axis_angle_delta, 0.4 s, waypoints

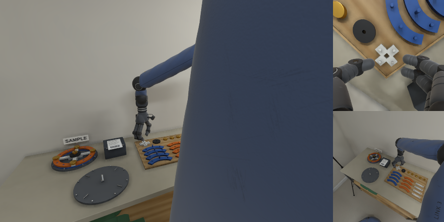R 927 -130 62, -1 0 -100, -57 82 0, 56, tips 0 -40 165, 15 38 166, -15 38 166. Base. Camera 64 229 491, 82 -51 -26, -53 -85 -1

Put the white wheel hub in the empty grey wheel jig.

position: 0.0 0.0 -4.8; rotation: 0.22 -0.96 0.19 0.1; gripper: 5.6; thumb: 0.0 0.0 0.0; index: 0.0 0.0 0.0; middle: 0.0 0.0 0.0
base: 0.0 0.0 0.0
